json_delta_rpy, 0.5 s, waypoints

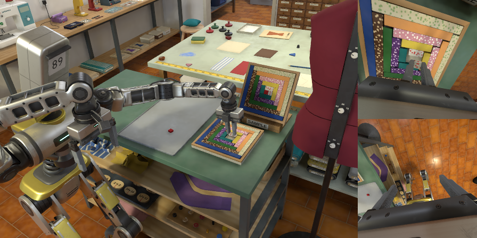R 394 -85 369, 0 0 -100, 0 -100 0, 110. L 477 553 58, 10 0 -99, 99 1 10, 18. Base. Camera 1002 -487 927, -51 65 -56, 82 57 -8

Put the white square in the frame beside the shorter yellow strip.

{"right": {"position": {"x": -0.1, "y": -0.3, "z": 0.1}}, "left": {"position": {"x": 2.5, "y": -0.2, "z": -21.4}, "rotation": {"roll": 0.1, "pitch": -1.0, "yaw": 0.0}, "grip": 0.00}}
